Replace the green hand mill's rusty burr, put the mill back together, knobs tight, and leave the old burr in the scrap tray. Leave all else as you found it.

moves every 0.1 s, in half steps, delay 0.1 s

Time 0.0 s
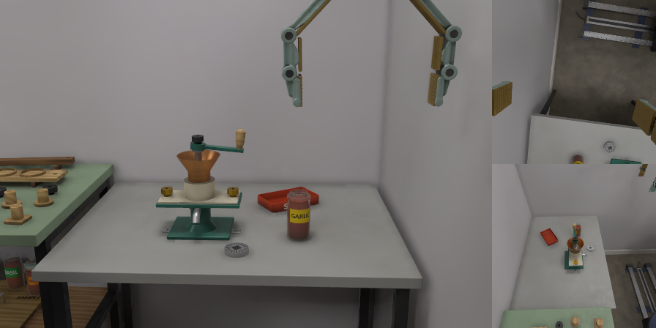C516 R539532441500600500400500507176e442386411

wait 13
B500498502
B500493509
B500484521
B500474533
B499465543
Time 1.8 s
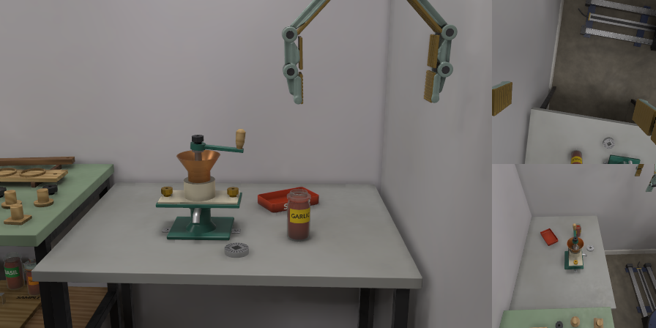C516 R540532452500600500400500502176e446386416

B497458552
B495452561
B493447568
B490444574
B486443577
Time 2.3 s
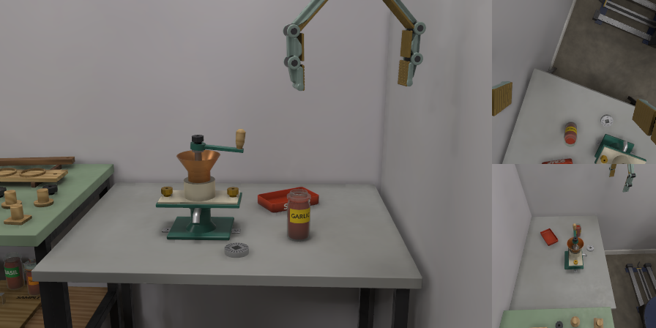C516 R542532494500600500402500478176e458386438

B483444579
B480446579
B478450578
B477455574
B478461568
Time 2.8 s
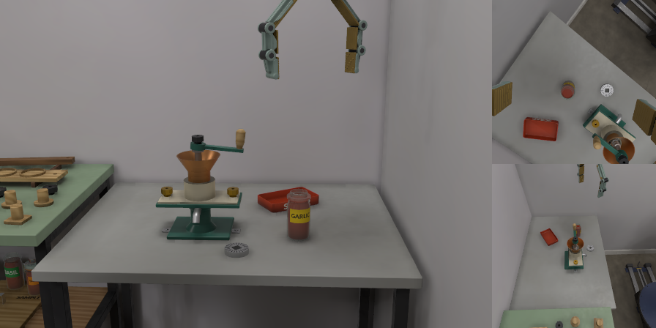C516 R525532541500600499414500449176e464386459

B479467562
B480474553
B483480544
B487485534
B491490523
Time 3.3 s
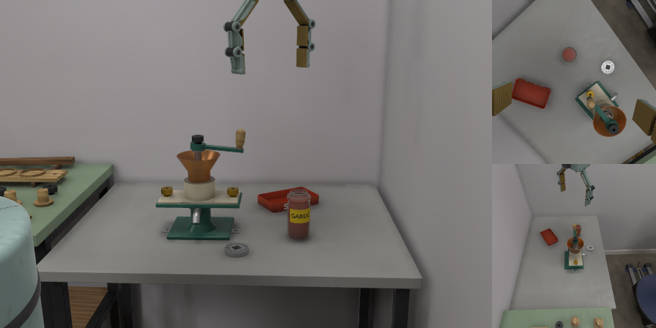C516 R510532558501600499423500436176e462386469

B496495511
hold
hold
hold
hold
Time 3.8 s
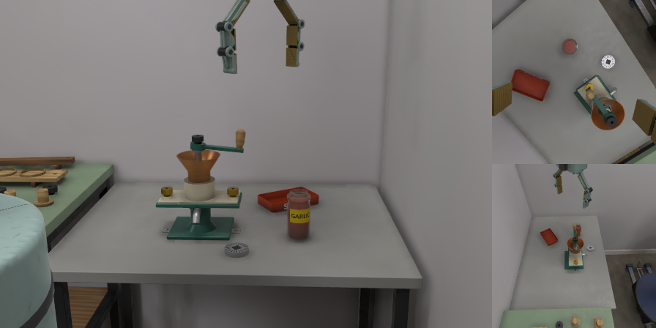C516 R508532559500600500424500434176e461386470

hold
R488502500500510500460
R474504500500524500460
R467504500500546500460
R471502499500562500460
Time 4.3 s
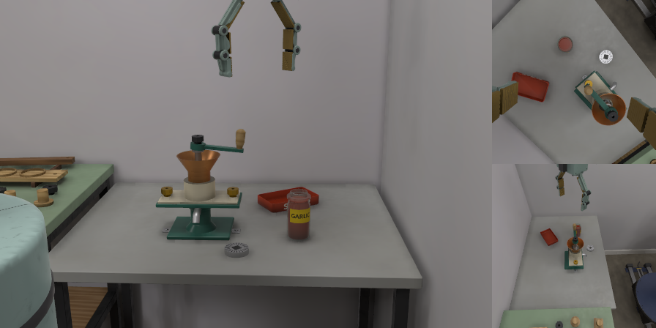C516 R503533559500600500414500450149e459385470

R477502501500568500460
R477502501500570500460
R477502501500570500460
R477502501500570500460
R479502501501570502460
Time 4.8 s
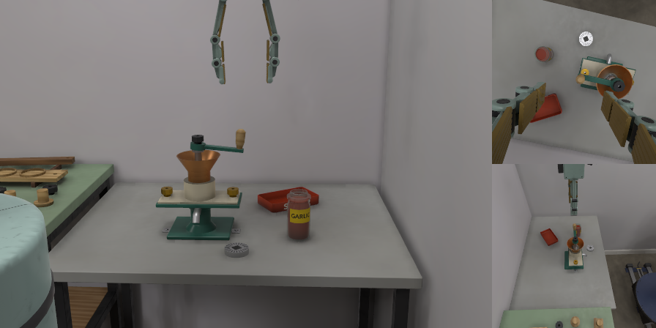C516 R497534559501600500401501513077e455384470

R478504500501568502471
R478504500500570500500
R477504501500570500500
R478502500501570502500
R480502499501568502500
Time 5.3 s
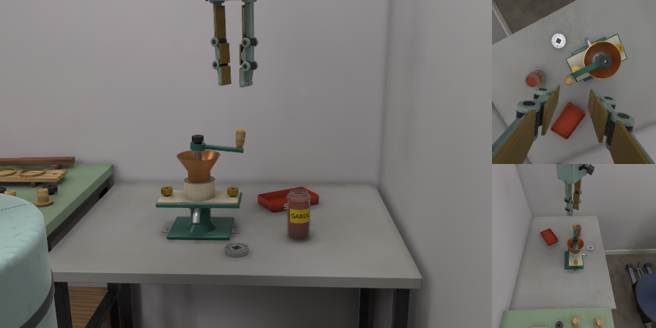C516 R490535559501600500435500576048e452382470

R478502500498570501500
R477504501498570501500
R477504501500570500500
R478504500501570502500
R479504501501570502500
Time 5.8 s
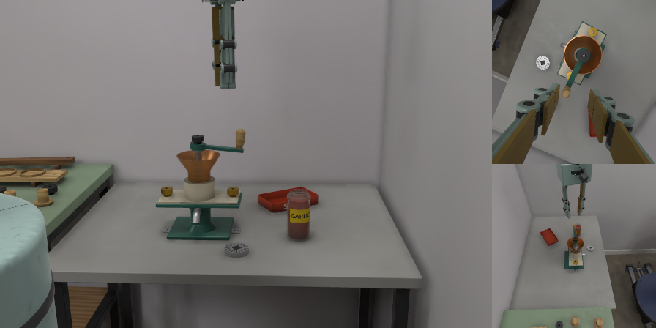C516 R485536559500600500488500599048e449382470

R479504501500570500500
R477504501500570500500
R478506500500570500500
R480506499501570502500
R479508501501570502500
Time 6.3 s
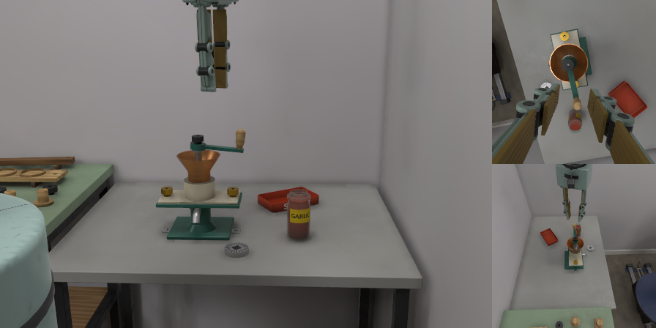C516 R479537559500600500552500585048e447381470

R479508501500570500500
R479510501500570500500
R481510500500570500500
R483512499501570502500
R481514500501570502500
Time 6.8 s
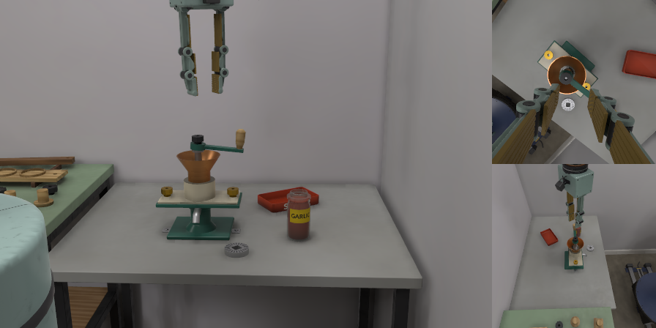C516 R474540559500600500594500535048e444381472

R483518499500568500500
R484532501500560500500
R488544500500548500500
R493546500500526500500
R497536499500508500500
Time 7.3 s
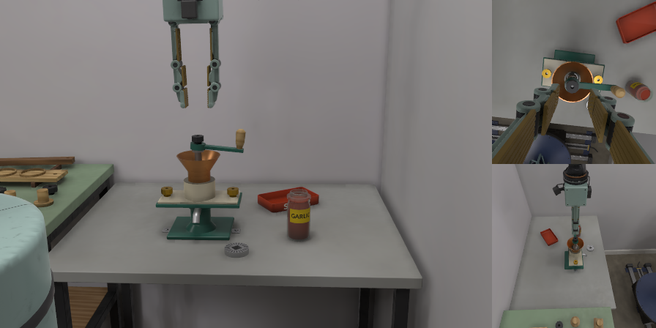C516 R470550559501600499599499487048e443385476

R499518498
hold
hold
R502508499
R499522498
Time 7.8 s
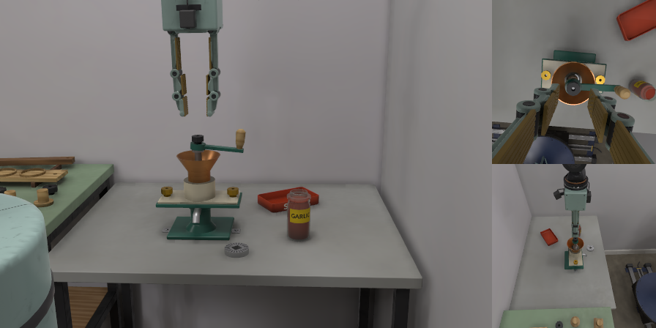C516 R470551559501600500599499487048e444386477

R498540497
R498552497
R500550500
R500542500
R500530500
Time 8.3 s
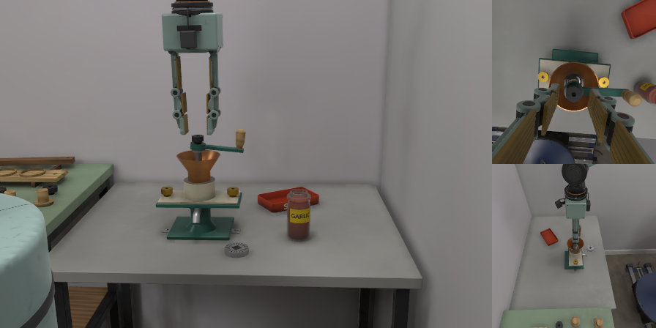C516 R470563559500600499599500488048e445392483

R499520498
R499510498
hold
hold
hold
R500500500500500500460
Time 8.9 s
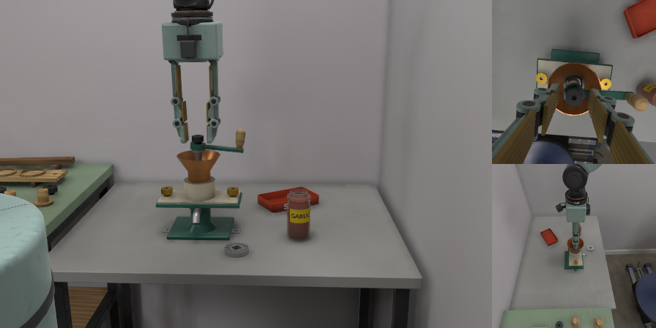C516 R470566558501600500599499488048e446393484

R500500500500500500460
R500500500500500500460
R501500502500500500460
R500500500500500500466
hold
hold
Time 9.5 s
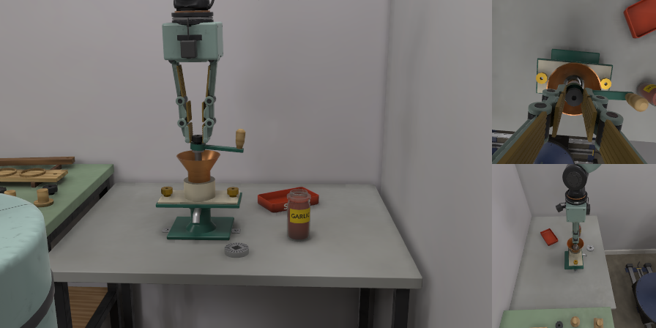C516 R470566558500600500599500487026e446393484

hold
R500500500500482500500
R501500502500448500500
R501500502500424500500
R501500502500416500500
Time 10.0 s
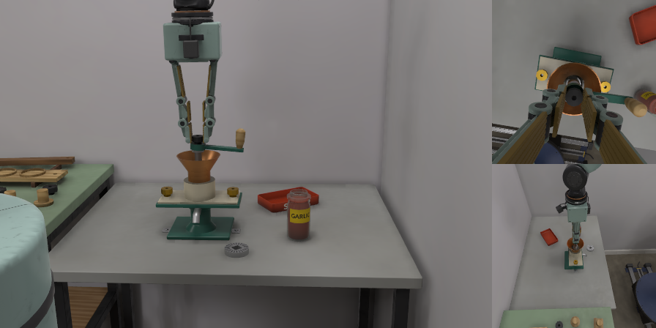C516 R470566558500600500599500512026e446393484

R500500500500416500500
R500500500500416500500
R500500500500416500500
R500500500500418500500
R500500500500418500500
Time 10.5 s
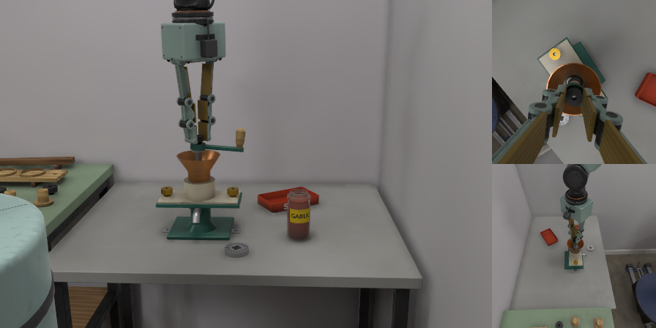C516 R470566558500600500561500579026e446393483

R500500500498416501500
R500500500500416500500
R500500500500418500500
R500500500499418498500
R500500500499416498500
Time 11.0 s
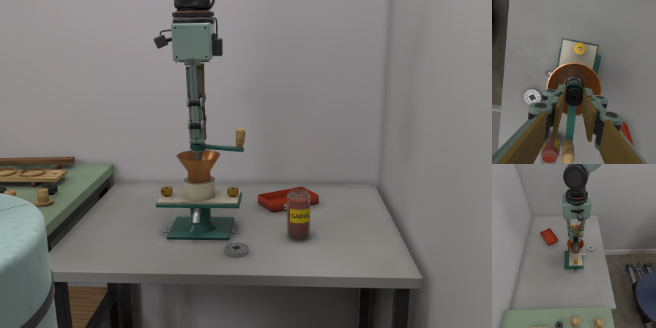C516 R470566559500600500488500599026e446393483

R500500500500416500500
R500500500498418501500
R499500498499416498500
R499500498499416498500
R499500498499416498500
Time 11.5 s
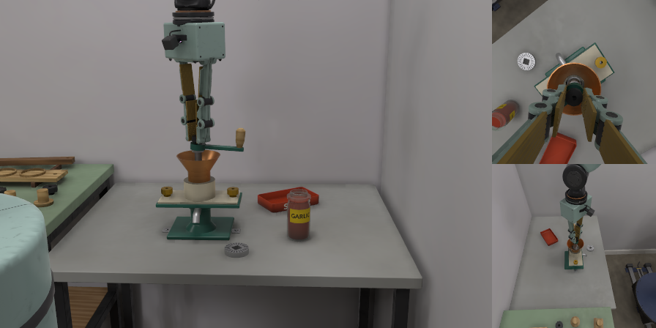C516 R470566559500600501421500562026e446393483

R500500500497418499500
R499500498497418499500
R499500498499418498500
R499500498500416500500
R501500497500416500500
